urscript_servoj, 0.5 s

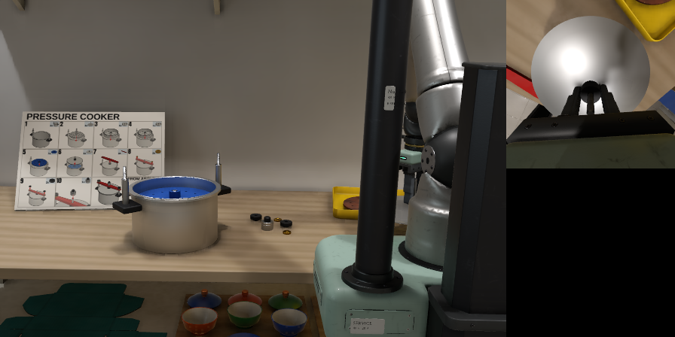R joints -9 31 -20 117 19 35 -65, 486 -63 119, 0 0 -100, 65 -76 0, 33. Torso joints 581. Base. Camera -830 323 498, 97 1 -23, 1 -100 2
servoj([-0.1563, 0.5467, -0.3576, 2.0404, 0.3237, 0.6088, -1.1269])
rq_move(178)
set_torso([0.581])
set_base([0.000, 0.000, 0.0000])

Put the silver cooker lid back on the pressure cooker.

servoj([-0.4338, 0.4195, -0.3847, 2.0261, 0.2317, 0.7359, -0.8007])
rq_move(254)
set_base([0.000, 0.000, -0.0001])
